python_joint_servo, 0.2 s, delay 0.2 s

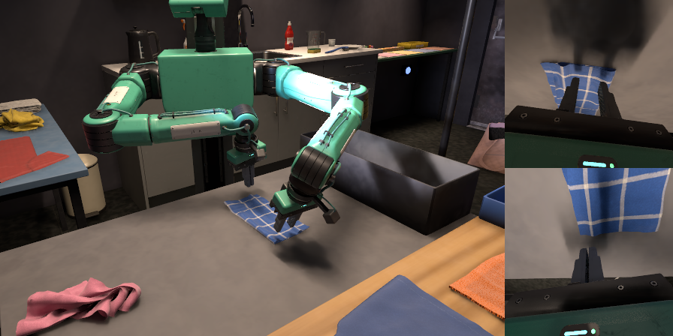R joints 82 6 -88 100 91 -88 65, 430 112 43, -16 6 -99, 49 -86 -13, 2. L joints 88 25 -97 59 116 -96 58, 678 177 40, -40 -19 -89, 42 -91 0, 30. Torso joints 450. Base. Camera 1457 23 534, -91 9 -40, 10 99 -2
right.servo_j([1.439, 0.102, -1.541, 1.752, 1.595, -1.539, 1.127])
right.gripper.move(0.002)
left.servo_j([1.545, 0.437, -1.701, 1.023, 2.017, -1.679, 1.013])
left.gripper.move(0.030)
torso.move(0.450)
base.move(0.000, 0.000, 0.000)

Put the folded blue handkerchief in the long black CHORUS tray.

right.servo_j([1.490, 0.123, -1.529, 1.766, 1.608, -1.567, 0.939])
right.gripper.move(0.006)
left.servo_j([1.620, 0.503, -1.730, 1.196, 1.931, -1.639, 0.912])
